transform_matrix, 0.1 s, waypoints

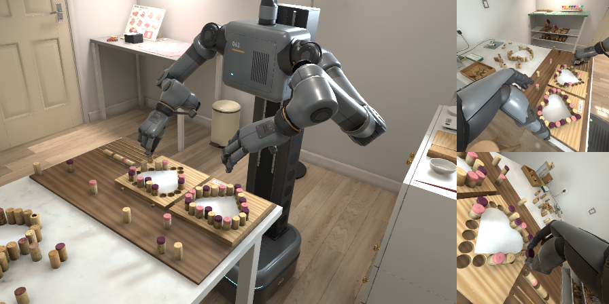R 492 -114 101, 15 -21 -97, 95 32 7, 7, tips 16 30 123, 25 62 125, 6 44 64, -13 42 56. L 512 329 281, -36 -36 -86, -82 57 10, 96, tips 17 13 122, 29 -106 123, 6 -107 125, -18 -107 121. Base. Camera 1107 771 675, -67 -58 -47, -68 73 6
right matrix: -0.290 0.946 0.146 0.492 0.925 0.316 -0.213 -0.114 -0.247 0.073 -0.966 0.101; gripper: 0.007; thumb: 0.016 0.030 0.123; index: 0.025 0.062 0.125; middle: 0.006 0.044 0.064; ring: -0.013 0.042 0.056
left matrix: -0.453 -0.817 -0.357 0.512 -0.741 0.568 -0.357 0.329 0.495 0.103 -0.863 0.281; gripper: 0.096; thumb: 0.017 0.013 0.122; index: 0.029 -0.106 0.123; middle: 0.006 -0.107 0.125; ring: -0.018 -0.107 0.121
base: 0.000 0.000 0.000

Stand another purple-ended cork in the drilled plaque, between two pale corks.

right matrix: -0.286 0.949 0.130 0.492 0.925 0.309 -0.223 -0.114 -0.252 0.057 -0.966 0.077; gripper: 0.000; thumb: 0.019 0.040 0.121; index: 0.024 0.052 0.122
left matrix: -0.451 -0.822 -0.349 0.512 -0.749 0.561 -0.352 0.329 0.485 0.103 -0.868 0.281
